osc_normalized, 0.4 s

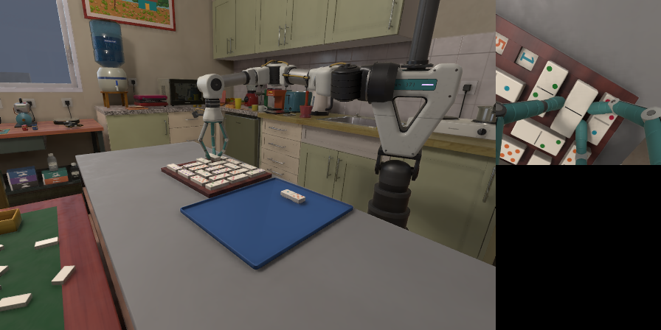R 240 -674 39, 0 0 -100, -97 24 0, 27, tips 0 -26 199, 12 12 197, -13 12 198. Base. Camera 1035 11 330, -80 -52 -30, -55 84 2

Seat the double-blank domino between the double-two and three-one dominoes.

[0.001, -0.002, -0.048, 0.000, 0.000, 0.000, 0.86, 0.000, 0.000, 0.000, 0.000, 0.000, 0.000, 0.000, 0.000, 0.000, 0.000, 0.000, 0.000]
